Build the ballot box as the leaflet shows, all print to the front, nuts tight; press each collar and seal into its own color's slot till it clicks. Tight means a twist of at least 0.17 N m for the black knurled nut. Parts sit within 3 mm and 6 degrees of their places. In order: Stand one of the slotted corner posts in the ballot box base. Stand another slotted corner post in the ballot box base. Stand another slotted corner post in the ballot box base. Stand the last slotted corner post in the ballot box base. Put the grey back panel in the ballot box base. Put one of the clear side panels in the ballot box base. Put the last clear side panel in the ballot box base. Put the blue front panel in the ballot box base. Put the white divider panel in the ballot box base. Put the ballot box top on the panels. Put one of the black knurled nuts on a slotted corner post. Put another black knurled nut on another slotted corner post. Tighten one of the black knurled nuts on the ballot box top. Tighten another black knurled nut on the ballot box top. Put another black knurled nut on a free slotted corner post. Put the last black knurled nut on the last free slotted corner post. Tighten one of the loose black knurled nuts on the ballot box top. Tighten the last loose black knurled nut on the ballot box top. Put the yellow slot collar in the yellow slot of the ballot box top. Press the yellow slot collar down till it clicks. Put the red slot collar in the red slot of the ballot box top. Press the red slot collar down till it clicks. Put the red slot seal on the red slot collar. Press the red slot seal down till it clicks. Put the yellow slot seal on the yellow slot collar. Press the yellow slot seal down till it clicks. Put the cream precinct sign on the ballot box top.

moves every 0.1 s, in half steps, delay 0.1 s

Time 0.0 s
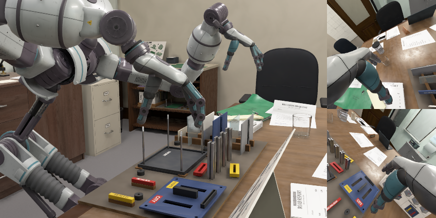C512 R506556479501600500599499488119t521487652i530630654m506630655e367484488 L586543652500600500401500513119t521513652i530370654m506370654e523571725

hold
B499499495
B495496482
B489492463
B484489446
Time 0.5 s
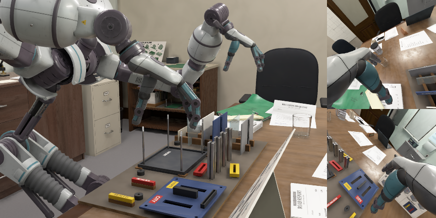C512 R497556473500600500599500483119t521487652i530630654m506630655e358484487 L585544642499600499402499517119t521513652i530370654m506370654e524571717

B481487435
B479486431
B480486433
B482488440
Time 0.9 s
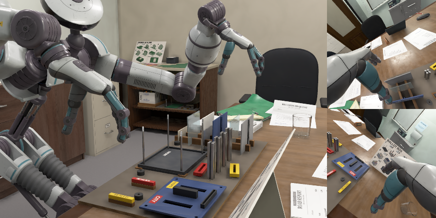C512 R452556449501600500594499465119t521487652i530630654m506630655e319484490 L570543598499600500406499535119t521513652i530370654m506370654e526570684

B486491453
B491494470
hold
hold
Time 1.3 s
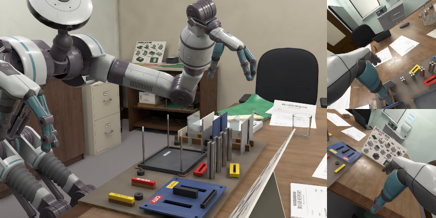C512 R428555441502600500590498456119t521486652i530630654m506630655e301484494 L560543578500600501410500544119t521513652i530370654m506370654e525570669

hold
hold
hold
hold
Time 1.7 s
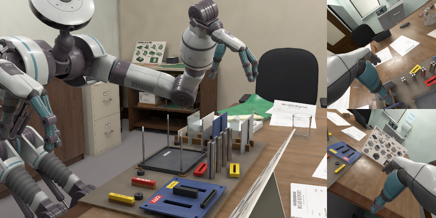C512 R430556441501600500590499456119t521486652i530630654m506630655e301484494 L561543579499600500410500544119t521513652i530370654m506370654e525570669

hold
hold
hold
hold
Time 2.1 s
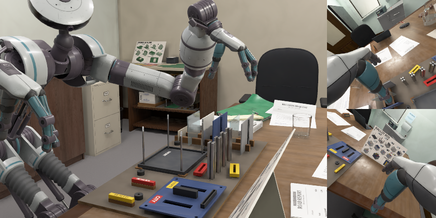C512 R430556441501600500590499456119t521486652i530630654m506630655e301484494 L561543579500600500410500544119t521513652i530370654m506370654e524570668

hold
E512497
E539489
E572480
E597474
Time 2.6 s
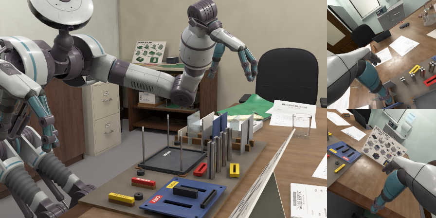C512 R430556441501600500590499456119t521486652i530630654m506630655e301484494 L561543579500600500410500544119t521513652i530370654m506370654e525570668

E603472
E587477
E555485
hold
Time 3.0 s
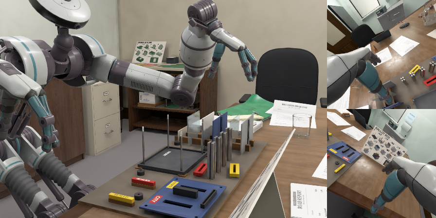C512 R430556441501600500590499456119t521486652i530630654m506630655e301484494 L561543579500600500410500544119t521513652i530370654m506370654e525570668

hold
hold
hold
hold
hold
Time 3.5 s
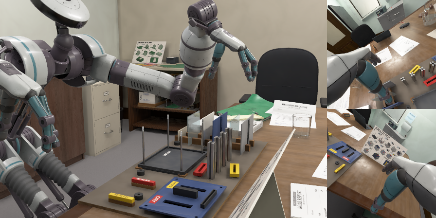C512 R430556441501600500590499456119t521486652i530630654m506630655e301484494 L561543579500600500410500544119t521513652i530370654m506370654e525570668

Le503494510
Le510474529
Le516454550
Le516444559
Le514438560
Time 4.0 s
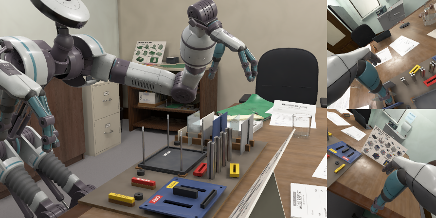C512 R430556441501600500590499456119t521486652i530630654m506630655e301484494 L561543579500600501410500544119t521513652i530370654m506370654e527563677

Le511438559
Le510436556
Le506434553
Le503432552
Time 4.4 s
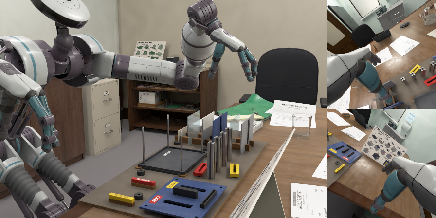C512 R430556441501600500590499456119t521486652i530630654m506630655e301484494 L561543579500600501410500544119t521513652i530370654m506370654e529550687

Le501434547
hold
hold
hold
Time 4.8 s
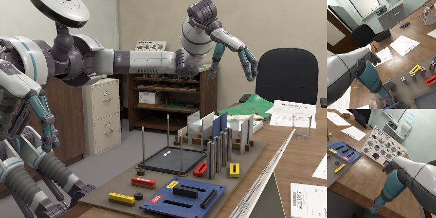C512 R429555441501600500590499456119t521486652i530630654m506630655e301484494 L561543579500600500410500544119t521513652i530370654m506370654e529541693

hold
hold
hold
Lm500501500
Li498500500m500515501
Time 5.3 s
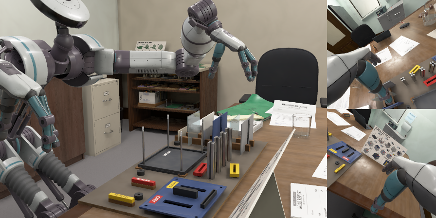C512 R430556441501600500590499456119t521486652i530630654m506630655e301484494 L561543579500600500410500544119t521513652i530370654m506370654e529541693

Li495500500m500553484
Li493500499m502570455
Li494500499m503554446
Lm502523460
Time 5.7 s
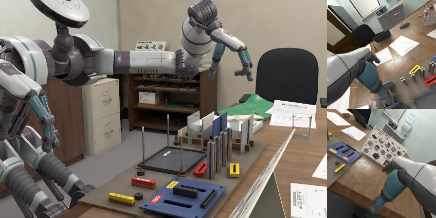C512 R430556441501600500590499456119t521486652i530630654m506630655e301484494 L561543579500600500410500544088t521514652i523371653m507440614e529541693

hold
Lm500502492
Lm500500494
hold
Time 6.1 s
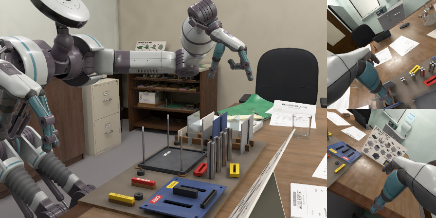C512 R430556441501600500590499456119t521486652i530630654m506630655e301484494 L561543579500600500410500544085t521514652i522371653m508446596e529541693

Rm500499500
Ri497500500m500482500
Ri494500500m500450485
Ri493500499m502433457
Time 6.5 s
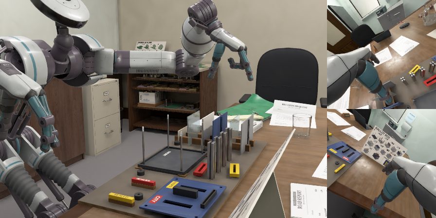C512 R430556441501600500590499456112t521486652i527629653m506608653e301484494 L561543579500600500410500544086t521514652i522371653m508445593e529541693

Ri495500499m503446443
Rm503475456
hold
Rm500499493
